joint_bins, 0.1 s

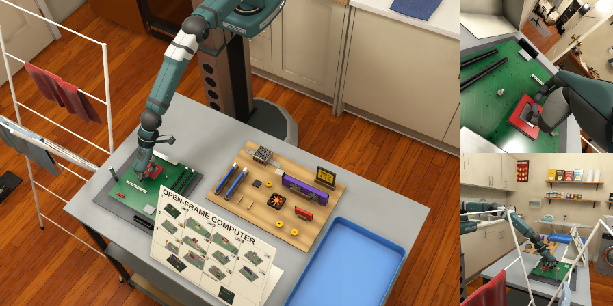R joints 90 79 45 21 0, 79 -767 27, 0 2 -100, 1 -100 -2, 1, tips 18 33 107, 19 55 108, 6 44 63. Torso joints 750. Base. Camera 989 -1328 1547, -38 43 -82, 83 55 -9

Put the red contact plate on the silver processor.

128 128 128 128 128 18 128 126 128 128 130 128 128 128 128 128 128 128 128
